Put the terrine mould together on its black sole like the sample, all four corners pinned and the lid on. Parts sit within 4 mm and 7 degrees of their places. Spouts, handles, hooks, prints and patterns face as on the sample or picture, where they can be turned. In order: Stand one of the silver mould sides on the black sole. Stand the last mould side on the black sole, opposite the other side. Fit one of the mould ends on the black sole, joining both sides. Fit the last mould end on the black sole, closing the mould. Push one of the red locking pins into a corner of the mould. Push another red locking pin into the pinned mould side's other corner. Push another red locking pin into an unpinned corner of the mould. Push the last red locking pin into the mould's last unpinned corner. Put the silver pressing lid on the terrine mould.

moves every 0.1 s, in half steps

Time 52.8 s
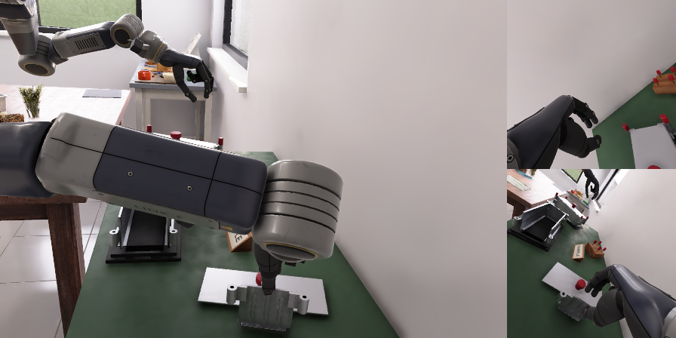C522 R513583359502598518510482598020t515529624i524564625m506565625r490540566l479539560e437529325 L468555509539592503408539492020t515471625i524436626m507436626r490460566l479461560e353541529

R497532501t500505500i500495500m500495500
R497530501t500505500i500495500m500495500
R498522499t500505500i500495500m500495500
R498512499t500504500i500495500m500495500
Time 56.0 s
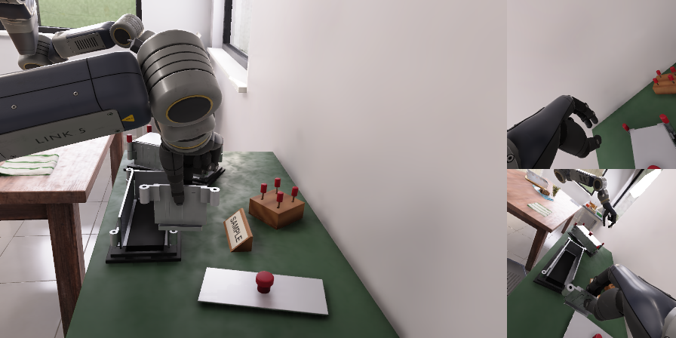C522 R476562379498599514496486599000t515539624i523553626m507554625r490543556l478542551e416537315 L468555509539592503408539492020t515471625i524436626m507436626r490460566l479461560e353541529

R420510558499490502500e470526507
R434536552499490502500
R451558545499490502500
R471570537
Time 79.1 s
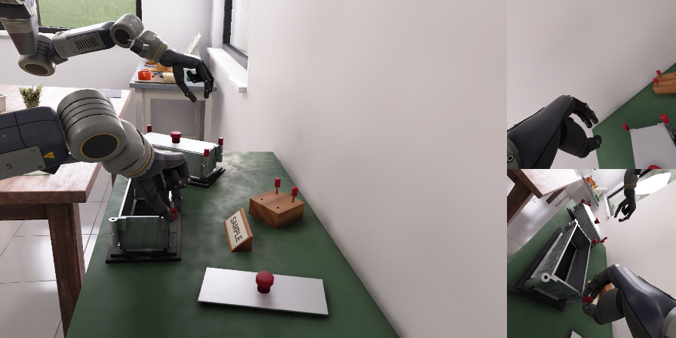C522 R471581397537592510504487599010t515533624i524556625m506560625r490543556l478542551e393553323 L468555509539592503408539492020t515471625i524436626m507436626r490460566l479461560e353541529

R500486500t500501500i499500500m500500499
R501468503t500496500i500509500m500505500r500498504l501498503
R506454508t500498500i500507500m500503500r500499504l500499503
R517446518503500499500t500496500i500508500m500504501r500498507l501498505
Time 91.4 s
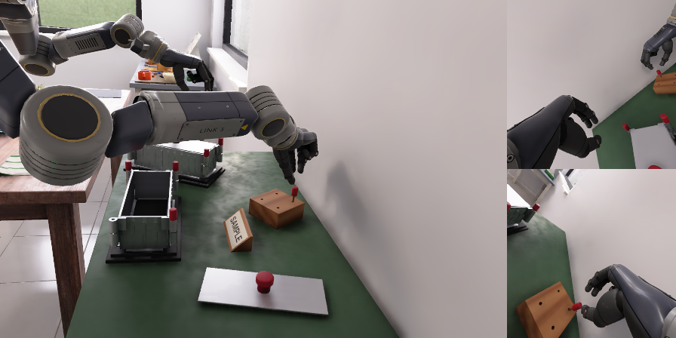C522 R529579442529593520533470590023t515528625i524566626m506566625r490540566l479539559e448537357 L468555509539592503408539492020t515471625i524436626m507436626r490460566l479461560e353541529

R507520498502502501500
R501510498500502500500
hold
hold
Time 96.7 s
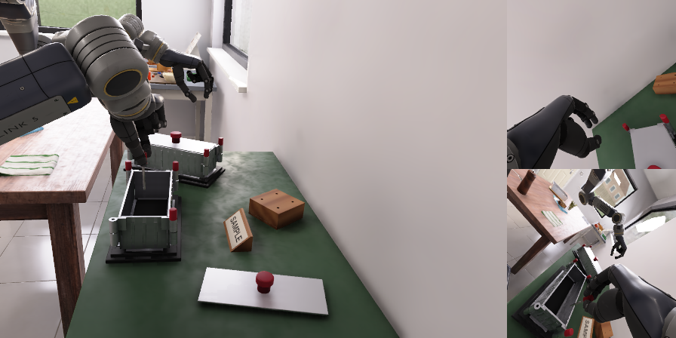C522 R457558398516594529470477592005t515537624i523555625m506558625r490543556l478542551e404548320 L468555509539592503408539492020t515471625i524436626m507436626r490460566l479461560e353541529

R444532466497482501500
R461534478497486501500
R479532489497490501500
R489522494t500510497i499495499m500496499
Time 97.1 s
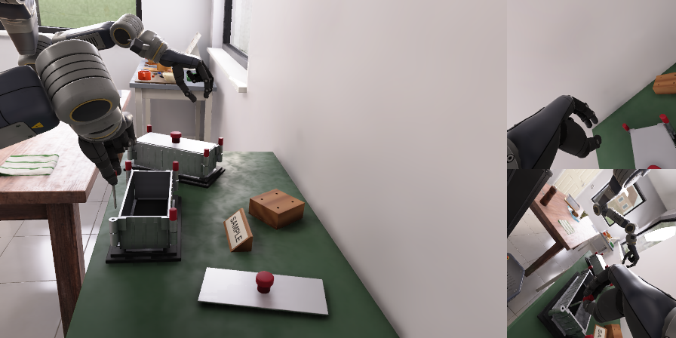C522 R448564393514594530461477589005t515537624i523555625m506558625r490543556l478542551e395551321 L468554509539592503408539492020t515471625i524436626m507436626r490460566l479461560e353541529

R495512496t500508498m500497499
R499506497500500500500
hold
R498500499t501509497i499496498
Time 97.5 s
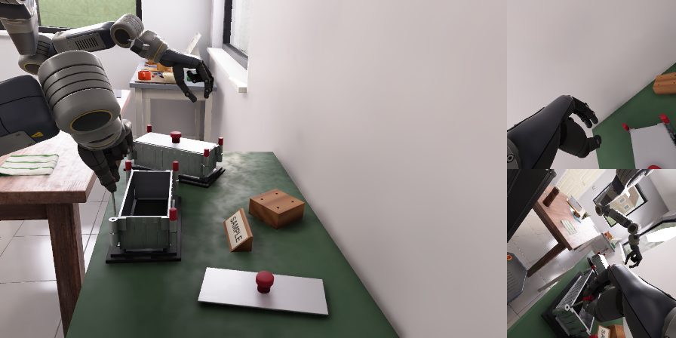C522 R448567393513595529460478589005t515537624i524555626m506558625r490543556l478542551e394552322 L468555509539592503408539492020t515471625i524436626m507436626r490460566l479461560e353541529

hold
hold
hold
R498500499499500502500
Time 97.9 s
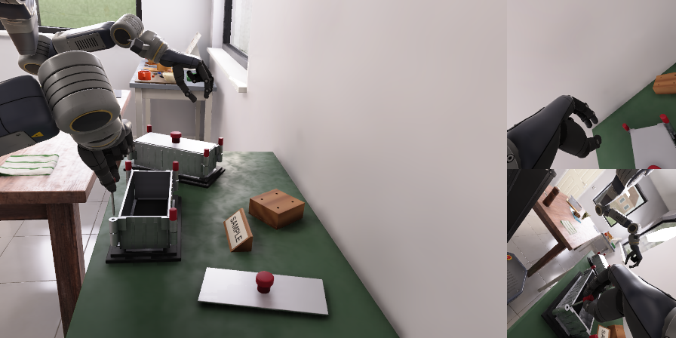C522 R448567393513595529460478589005t515537624i524556625m506558625r490543556l478542551e394552322 L468555509539592503408539492020t515471625i524436626m507436626r490460566l479461560e353541529

R498504499499500504500
R500508500497500503500
R499510502497500503500
R497514501499500504500
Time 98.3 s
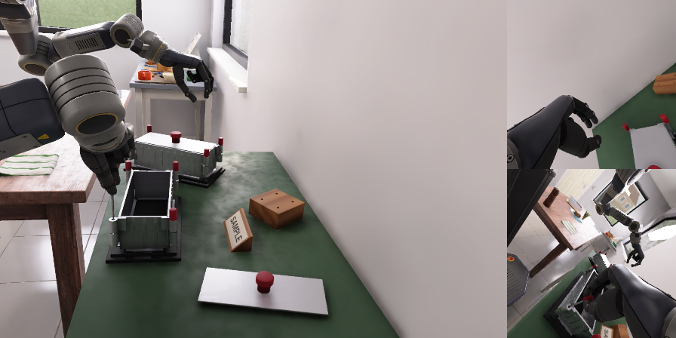C522 R448569393510596528460478589005t515537624i524556625m506558625r490543556l478542551e395551322 L468555509539592503408539492020t515471625i524436626m507436626r490460566l479461560e353541529

R498520499499500502500
R498528499
R498534499
R498538499
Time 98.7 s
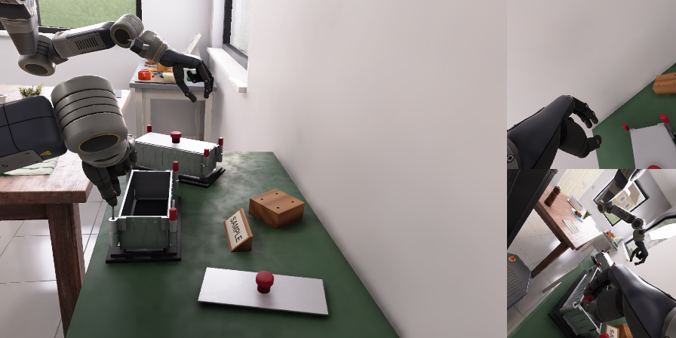C522 R448575393509596527461478589005t515537624i524556625m506558625r490543556l478542551e393553324 L468555509539592503408539492020t515471625i524436626m507436626r490460566l479461560e353541529

R498536499
R498528499
R498518499
hold
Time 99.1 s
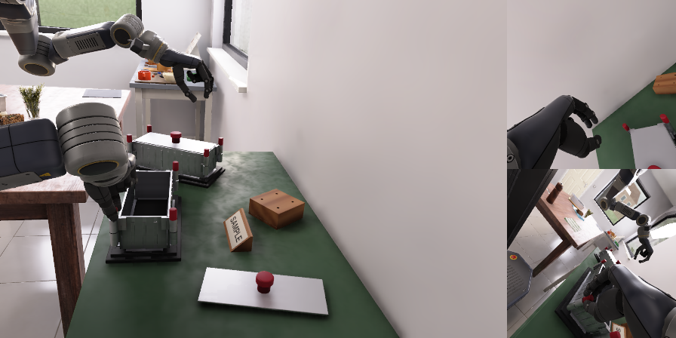C522 R448581393509596527460478589005t515537624i524556625m506558625r490543556l478542551e390555325 L468555509539592503408539492020t515471625i524436626m507436626r490460566l479461560e353541529

hold
hold
R498502499t500504499i500498499m500498499
Rt500499500i500499500m500499500
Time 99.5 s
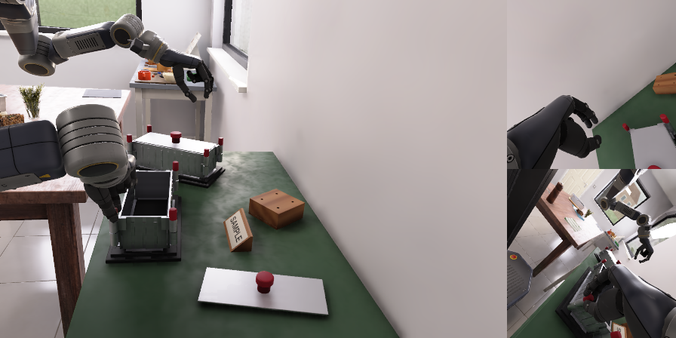C522 R448581393509596527460478589005t515537624i524556625m506559625r490543556l478542551e390555325 L468555509539592503408539492020t515471625i524436626m507436626r490460566l479461560e353541529

Rt500498500i500502500m500502500
R498498499t500497500i500503500m500503500
R498494499t500497500i500504500m500504500
R498484499t500501500i499500500m500501500e507492492
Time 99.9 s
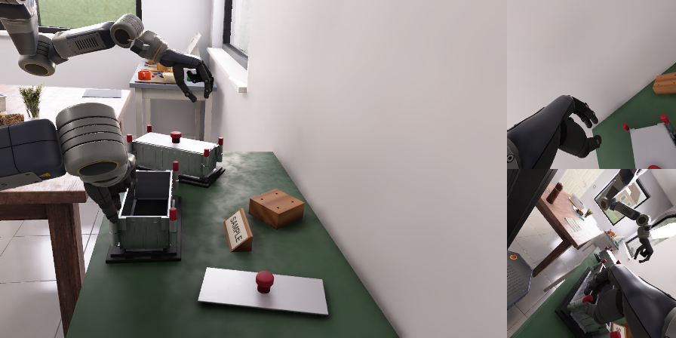C522 R448581393509596527461478589011t514534624i524559625m506561625r490543556l478542551e390554325 L468555509539592503408539492020t515471625i524436626m507436626r490460566l479461560e353541529

R503468499501504498500t500493500i500509500m500508500r500499504l500498503e510490489
R512454496501508498500t500496500i500505500m500503500l500499503
R530446491501514496500t500489500i500512500m500509500r500498507l501498506
R551446487504522495500t501496500i500503500m501501500l501500504
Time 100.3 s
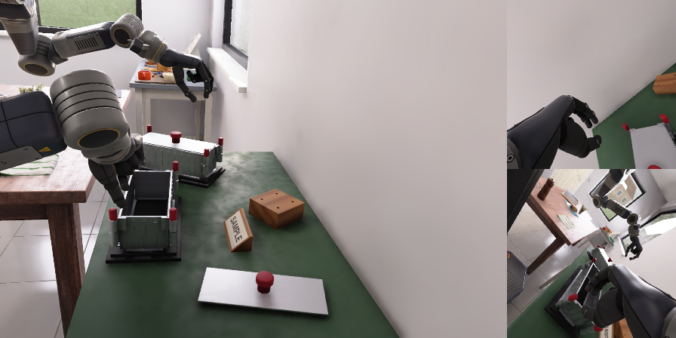C522 R453570392513595527468478592027t514526624i524568626m506569625r490541562l478540555e394552323 L468555509539592503408539492020t515471625i524436626m507436626r490460566l479461560e353541529

R572458480504528493500t501493500i500506500m501505500r500501503l500500503
R588474477503530491500r500500502l500500502
R597492475501532490500m500503500r500500502e534488494
R601506475501532490500r500499502e530490497
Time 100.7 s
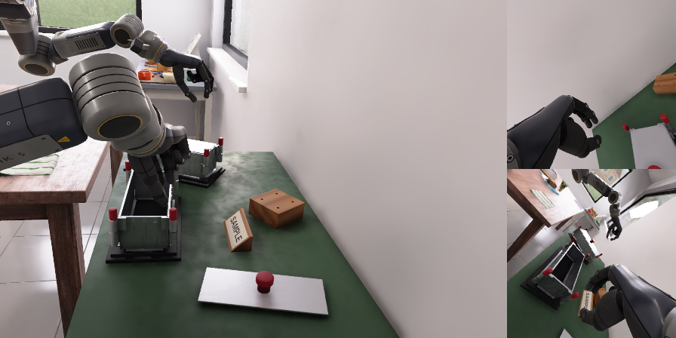C522 R471566388523594525485478596035t515522624i524572626m507572625r490541564l478540558e401550321 L468555509539592503408539492020t515471625i524436626m507436626r490460566l479461560e353541529

R601518475501532490500l501500501e528496505
R599528476501534490500e524502510
R597536475499534489500l500499501e523506514
R592544478499532489500l500499501e521508518
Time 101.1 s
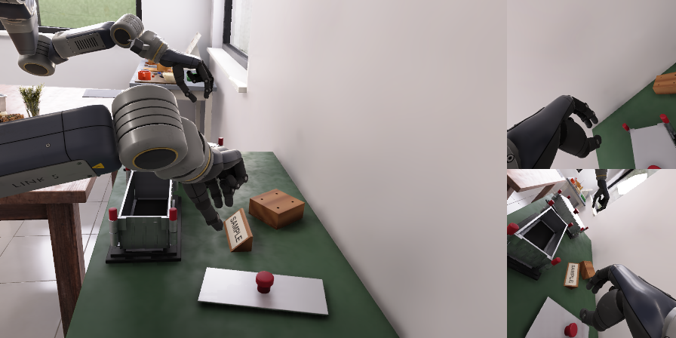C522 R496572382536592518511477597035t515521624i524572626m506572625r490541566l478539559e407549323 L468555509539592503408539492020t515471625i524436626m507436626r490460566l479461560e353541529

R582556481499532489500e516512522
R571564484497530489500
R551562487497526491500
R532556492498520493500
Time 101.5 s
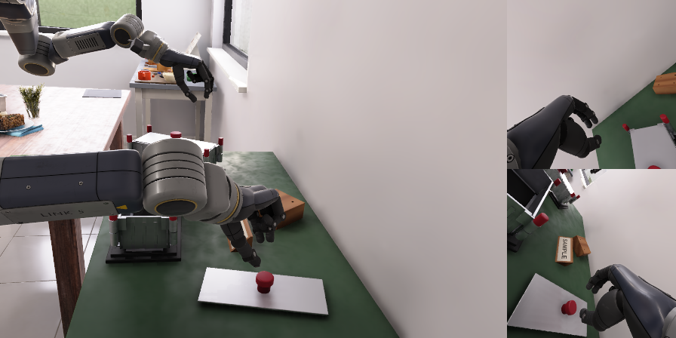C522 R511585378544589509529477593035t515521624i524572626m506572625r490541566l478539560e410552328 L468555509539592503408539492020t515471625i524436626m507436626r490460566l479461560e353541529

R516540497497512495500
R504524499499506497500
R500510500
hold
